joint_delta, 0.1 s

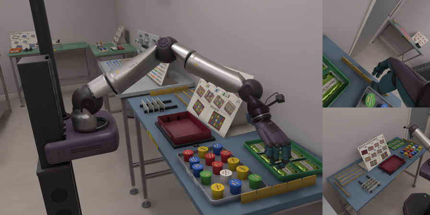R joints 6 64 -53 67 25 40 41, 583 -421 957, 0 1 -100, 12 -99 -1, 15, tips 15 31 124, 24 61 125, 6 62 125, -10 40 66, -21 39 59. Torso joints 711. Base. Camera 30 -1115 1460, 26 91 -34, 95 -30 -7

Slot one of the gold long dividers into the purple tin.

R516577474431507540601501t500500500i500502500m500500501r500500500l500500500 B500500500
